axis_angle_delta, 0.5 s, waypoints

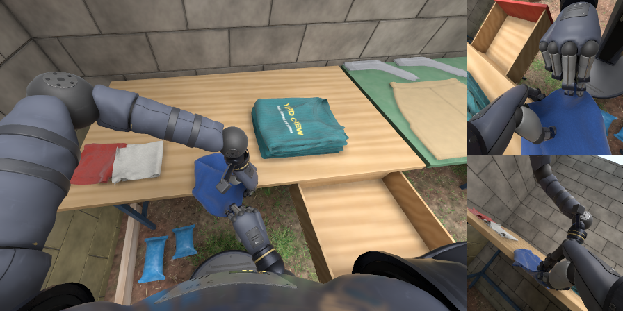R 289 -12 840, 70 32 -64, 59 26 77, 0, tips 15 37 125, 23 48 125, 6 48 126, -10 43 56, -22 42 51. L 372 -31 824, 15 41 -90, 30 85 44, 46, tips 15 -17 125, 23 -78 126, 6 -77 125, -10 -40 67, -22 -39 60. Base. Head -5 55. Camera 122 -6 1370, 57 -5 -82, -9 -100 0

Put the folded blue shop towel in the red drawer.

right position: 0.0 0.0 0.0; rotation: -0.06 1.00 0.00 0.1; thumb: 0.4 3.5 -1.7; index: -0.5 -1.6 -0.7; middle: -0.1 -1.5 -1.0; ring: 0.0 0.0 0.0; little: 0.1 -0.1 0.0
left position: 1.3 -0.3 1.0; rotation: -0.94 0.35 -0.01 9.7; gripper: 4.5; thumb: 0.0 0.0 0.0; index: 0.0 0.0 0.0; middle: 0.0 0.0 0.0; ring: 0.0 0.0 0.0; little: 0.0 0.0 0.0
base: 0.0 0.0 0.0
head: -0.1 0.0
